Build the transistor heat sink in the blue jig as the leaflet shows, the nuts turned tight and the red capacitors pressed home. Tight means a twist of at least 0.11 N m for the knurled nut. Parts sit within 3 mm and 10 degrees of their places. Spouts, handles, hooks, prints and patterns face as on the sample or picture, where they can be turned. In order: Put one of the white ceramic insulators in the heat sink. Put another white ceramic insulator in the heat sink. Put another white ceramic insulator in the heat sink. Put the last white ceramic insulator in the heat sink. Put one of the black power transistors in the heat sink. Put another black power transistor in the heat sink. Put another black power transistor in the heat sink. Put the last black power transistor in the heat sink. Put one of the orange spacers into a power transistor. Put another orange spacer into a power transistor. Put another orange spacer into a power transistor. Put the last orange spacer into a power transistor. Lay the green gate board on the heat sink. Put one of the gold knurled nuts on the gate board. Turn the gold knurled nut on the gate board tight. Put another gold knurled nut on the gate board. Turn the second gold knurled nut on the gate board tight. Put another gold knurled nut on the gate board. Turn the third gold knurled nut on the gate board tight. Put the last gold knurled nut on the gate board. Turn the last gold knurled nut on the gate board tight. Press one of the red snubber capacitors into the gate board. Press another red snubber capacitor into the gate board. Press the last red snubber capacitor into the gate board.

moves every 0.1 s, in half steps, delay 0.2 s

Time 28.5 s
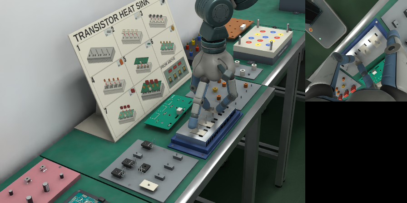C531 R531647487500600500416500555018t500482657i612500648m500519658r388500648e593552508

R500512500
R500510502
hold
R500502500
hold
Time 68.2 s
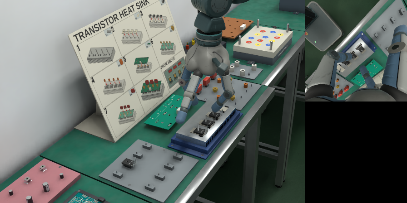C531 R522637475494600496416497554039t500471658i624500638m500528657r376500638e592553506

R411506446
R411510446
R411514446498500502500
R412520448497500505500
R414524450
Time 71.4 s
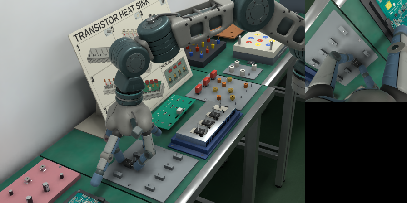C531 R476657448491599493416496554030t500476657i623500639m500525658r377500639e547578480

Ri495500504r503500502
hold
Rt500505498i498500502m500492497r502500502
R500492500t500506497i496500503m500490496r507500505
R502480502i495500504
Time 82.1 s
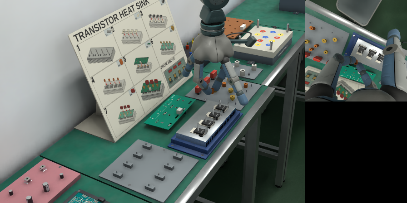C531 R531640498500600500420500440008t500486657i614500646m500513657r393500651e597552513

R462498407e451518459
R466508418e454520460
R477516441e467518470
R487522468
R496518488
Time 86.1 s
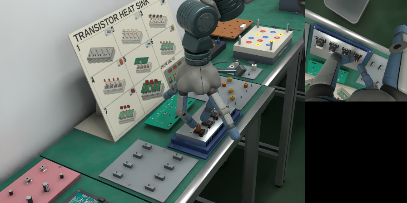C531 R520645470500600500420500440017t500482657i624500638m500518657r377500639e582558499

R536480592500514500500
R539490599502514500500
R539498601502514498500
R539504603500514498500
R537510604500514500500
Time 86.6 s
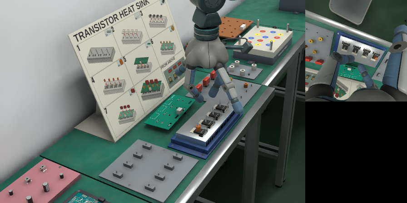C531 R527638490500600500414500449020t500481657i624500638m500520658r376500639e593554509

R539512601502512500500
R539516599502512500500
R539520599500514500500
R537526600500514500500
R536530596502514500500
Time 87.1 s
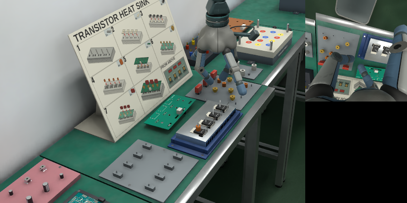C531 R537641517500600500409500459020t500481657i624500638m500520658r376500639e604552518

R532536582502512500500
R526538565500510500500
R516534540500508500500
R507526519
R503514506502502500500
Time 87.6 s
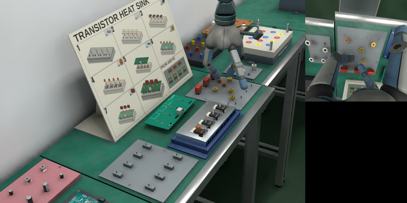C531 R545649537500600500405500469020t500481657i624500638m500520658r376500639e609552525

R500504502
hold
hold
hold
R500508500e501508504
R500516500
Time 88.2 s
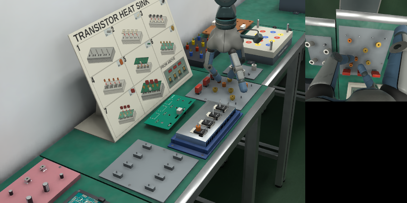C531 R546653540500600500404500471020t500481657i624500638m500520658r376500639e608553526

R500520500
R498520500
R500516500
R502512500
R500508500
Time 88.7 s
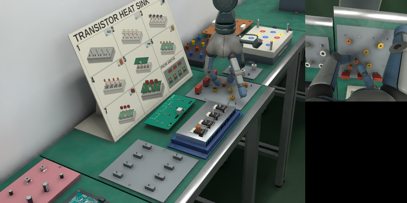C531 R546656540500600500404500471020t500481657i624500638m500520658r376500639e606555526

hold
hold
Rt500504500m500495500
hold
Rt500504500m500495500
Rt500504500m500495500
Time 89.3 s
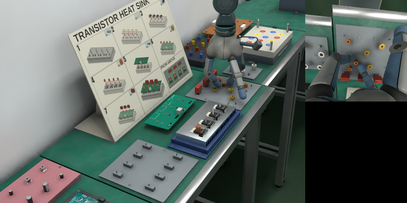C531 R546658540500600500404500471018t500482657i624500638m500519658r376500639e606555527

Rt500504500m500495500
Rt500501500m500499499
Ri498500502m500497498r501500501
Ri497500503
Rt500502499i497500503m500496499r502500502
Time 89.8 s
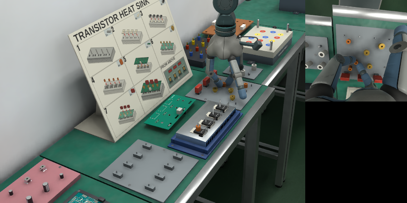C531 R546658540500600500404500471009t500486658i624500638m500514658r376500639e606555527

Ri496500503m500497499
hold
hold
R500490500t500504498i497500502m500494497r502500502
R500480498t500505498i497500503m500493497r504500503
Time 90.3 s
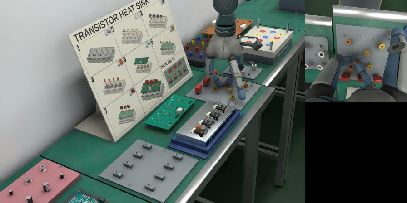C531 R546658540500600500404500471008t500486658i619500642m500513658r378500640e606555527

R497464490500496500500i496500503r505500504
R493452477500494500500i495500504r505500504
R483446450500490500500i493500505r507500505
R475448427500486500500i494500504
R469456412500484498500
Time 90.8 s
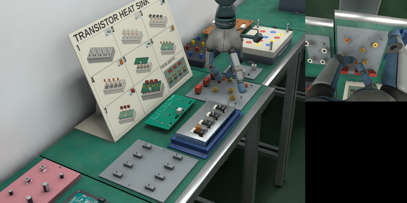C531 R545650536500600500405500468007t500487657i613500647m500513658r384500645e608553525

R468464406500486498500i497500502r505500503
R465472402500486500500
R465478400500484500500
R465484398498484500500
R465488398498484500500
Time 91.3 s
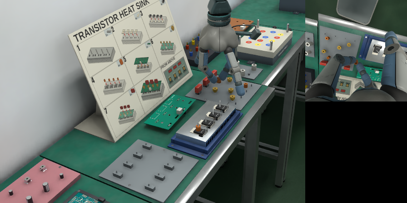C531 R538640515500600501410500457007t500487657i608500650m500513658r391500649e606551518

R465494400500486500500
R467498402500486500500
R471508411498486500500
R475514427498488500500
R483520456
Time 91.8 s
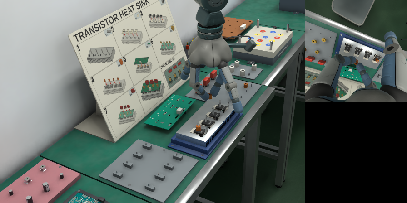C531 R528638486500600501417500444007t500487657i607500651m500513658r392500650e595553509

R493520481500496500500
R499514496
hold
hold
hold
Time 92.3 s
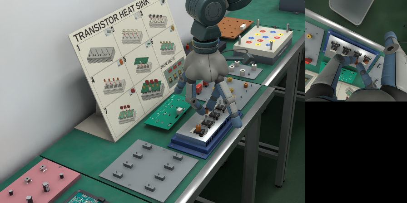C531 R525642478500600500420501440007t500487657i607500651m500513658r392500650e588554504

R500502502
R500508502
R500510502
R500512500e500512502
R500514500e496510499
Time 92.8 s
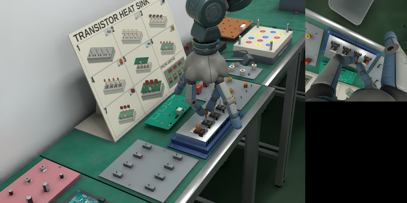C531 R525643478500600500420500440007t500487657i607500651m500513658r392500650e588555504

R500516500
R500516498
R500516500
R500514502
R500512500
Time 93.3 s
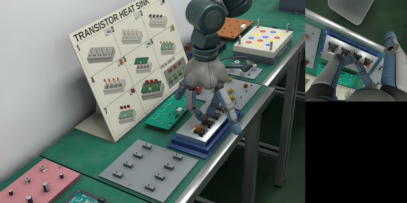C531 R525647478500600500420501440007t500487657i607500651m500513658r392500650e587556504

R500506500
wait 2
Rt500502499m500496498
Rt500501500m500501500
Rt500498500m500502500
Rt500496500m500504500
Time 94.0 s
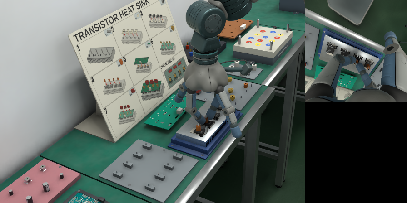C531 R525649478500600500420500440007t500487657i607500651m500513658r392500650e587557504

Rt500496500m500504500
Ri503500498r497500498
Ri510500493r491500494
Ri513500491r489500492
Ri512500491r489500492
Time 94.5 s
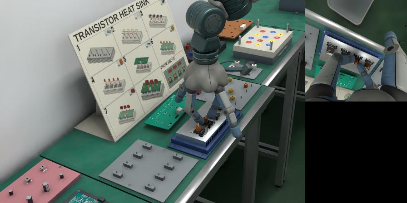C531 R525649478500600500420500440016t500483658i608500651m500518658r392500650e587557504

Ri508500494m500500499r492500494
Rr495500496
Ri503500497r497500497
hold
R500498500
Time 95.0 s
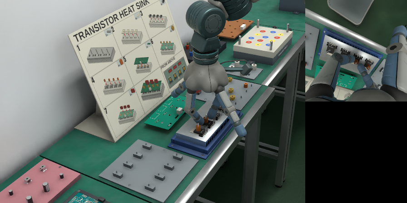C531 R525649478500600500420500440017t500482658i623500639m500518657r377500639e587557504

R500490500
R500480502
R503466506500496500500
R508458513500490500500t500498500m500501500
R523460533500478500500
R536470553500466500500
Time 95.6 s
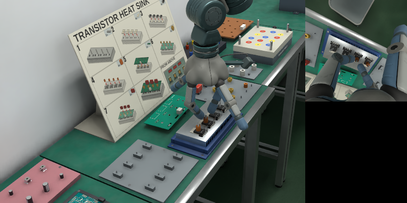C531 R526644479500600500421500438017t500482658i624500638m500518657r376500638e588556504

R542480567500460500500
R545490570500460500500
R545498570500462500500
R545502570500462498500
R545506570500462498500
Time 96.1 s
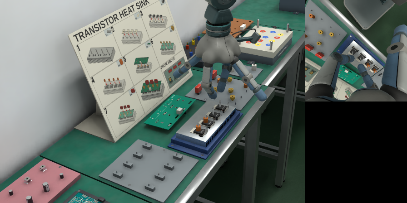C531 R535638494499600500444500417020t500480658i624500638m500519657r376500638e600552512

R545508570500462500500
R545510570502462500500
R544512568502460500500
R544516568500460500500
R544518568500462500500
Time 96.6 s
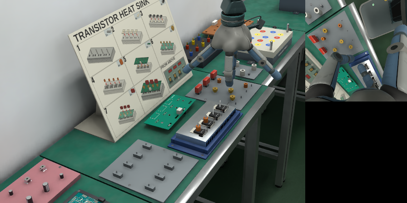C531 R547640512500600500476500403020t500480658i624500638m500519657r376500638e613550518

R544522568502462500500
R540526565502460500500
R539532561500462500500
R534538554500466500500
R523534535502474500500
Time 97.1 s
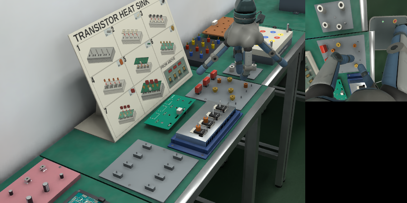C531 R558646530500600500512500401020t500480658i624500638m500519657r376500638e622549522

R513526518502482500500
R503514506
R500506502500498500500
hold
hold
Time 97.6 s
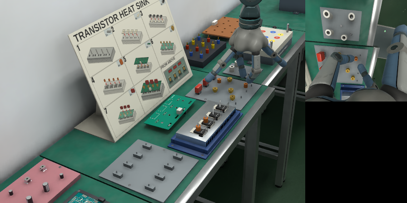C531 R562653537500600500529500404020t500480658i624500638m500519657r376500638e622550523

hold
R500506500
R500514500
R500520500
R500522500
R500518500
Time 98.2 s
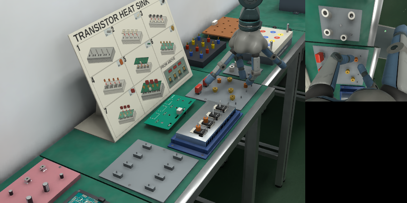C531 R562655537500600500529500404020t500480658i624500638m500519657r376500638e621550524

R500512500
R500506500
hold
hold
Rt500506500m500495500
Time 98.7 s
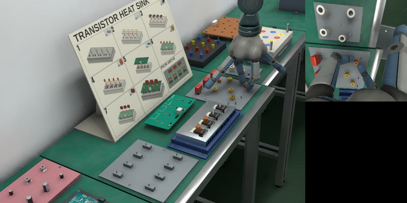C531 R562658537500600500529500404020t500480658i624500638m500519657r376500638e619551524

hold
Rt500506500
Rt500506500m500495500
Rt500506500m500495500
Rt500502499i499500501m500497499r501500501
Ri498500502r502500502
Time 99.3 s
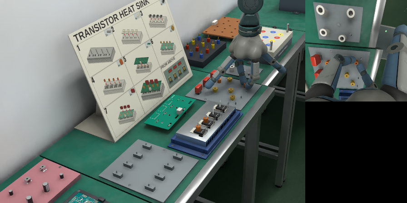C531 R562658537500600500529500404009t500487658i624500638m500515658r376500638e619551524

hold
Ri498500502r502500502
hold
hold
R500490500t500503498i498500502m500495497r502500502
R500478498t500504497i497500503m500494496r503500503
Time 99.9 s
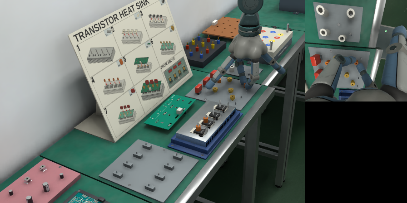C531 R562658537500600500529500404008t500487658i622500640m500514658r378500640e619551524

R492460489500508500500t500505497i496500504m500493496r504500504
R484448474500518500500t500505498i496500503m500493497r504500503
R466444450500526500500i497500503r503500503
R455446428500530498500
R445454415500534498500i496500503r504500503
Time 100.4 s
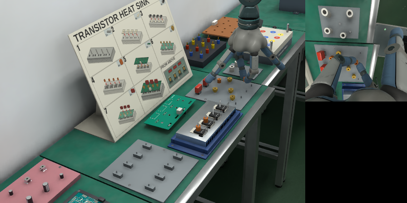C531 R561651534499600500523500403007t500488657i617500644m500514657r383500644e622549523

R442464409500534500500i498500501r502500501
R440474408500534500500
R440480406500534500500i498500501r502500501
R439488404498536500500i495500503r505500503e438514477
R442494405498534500500i494500504r506500504
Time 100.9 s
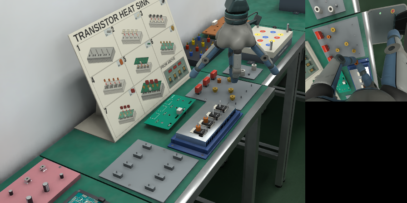C531 R547639513500600501493501400007t500488657i613500647m500514657r387500647e614549518

R447504415498532500500
R453514428498526500500
R471522456500518500500
R487522482500510502500
R495514495
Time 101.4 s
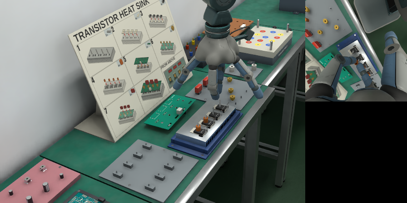C531 R533639490501600500465500406007t500488657i608500651m500514657r393500651e598552511

hold
hold
hold
R500504500
R500508500
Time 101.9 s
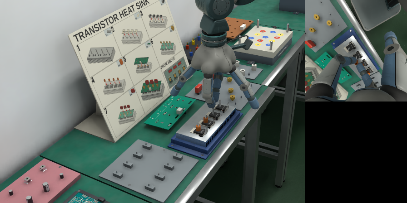C531 R531642487500600500461500408007t500488657i607500651m500514657r393500651e595553509

R502510500
R502512500
R500514500
R498514502
R500516502
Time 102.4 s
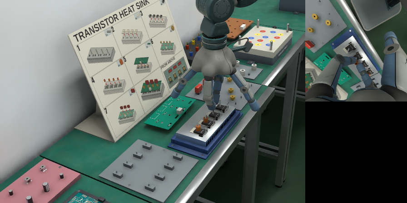C531 R531644487500600500461500408007t500488657i607500651m500514657r393500651e595553509

R502518500
R500516500
R500510500
R500504500
R500502500
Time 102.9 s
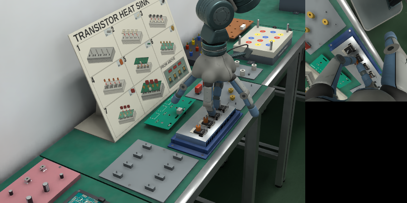C531 R531648487500600500461500408007t500488657i607500651m500514657r393500651e594554508

hold
hold
Rt500503499
Rt500501500m500497499
Rt500499500m500501500
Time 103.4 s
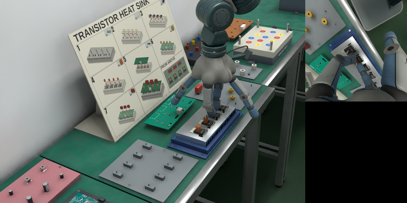C531 R531649487500600500461500408007t500488657i607500651m500514657r393500651e593554508

Rt500498499m500503500
Rt500496499m500505500
hold
Rt500497500i506500496m500501500r494500496
Ri511500492r489500492
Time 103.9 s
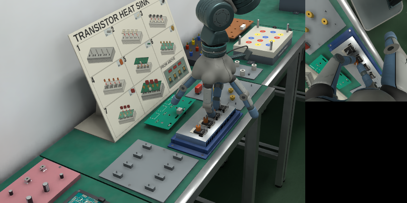C531 R531649487500600500461500408011t500486657i607500651m500516658r393500651e593554508

Ri513500491r487500491
Ri510500492r490500492
Ri507500494r493500494
hold
Ri502500498r498500498
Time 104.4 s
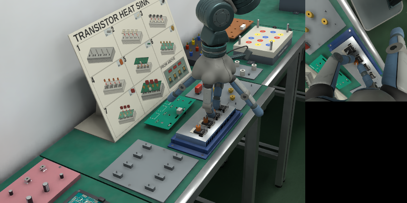C531 R531649487500600500461500408017t500482657i620500642m500518658r380500642e593554508

hold
R500496500i501500499r499500499
R500488500
R500478502
R503468510500504500500
R506464525500508500500t500498500m500502500
